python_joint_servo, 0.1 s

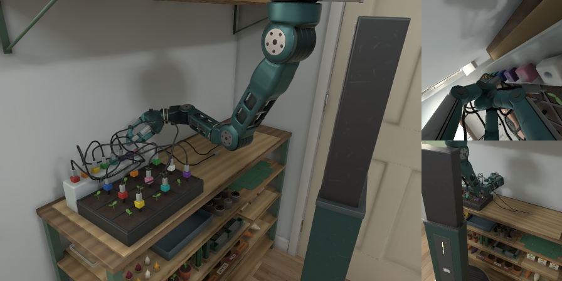R joints 21 21 77 79 -55 147, 616 20 1016, 37 77 -52, -87 9 -49, 4, tips 0 0 147, -16 -9 127, -11 6 153. Torso joints 774. Base. Camera -101 779 1476, 41 -82 -41, -89 -46 3
arm.servo_j([0.373, 0.364, 1.337, 1.378, -0.965, 2.573])
arm.gripper.move(0.004)
arm.move_thumb(0.000, 0.000, 0.147)
arm.move_index(-0.016, -0.009, 0.127)
arm.move_middle(-0.011, 0.006, 0.153)
torso.move(0.774)
base.move(0.000, 0.000, 0.000)

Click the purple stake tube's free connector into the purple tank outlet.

arm.servo_j([0.379, 0.355, 1.452, 1.334, -0.986, 2.654])
arm.gripper.move(0.000)
arm.move_thumb(0.000, 0.002, 0.145)
arm.move_index(-0.008, -0.004, 0.136)
arm.move_middle(-0.009, 0.005, 0.152)
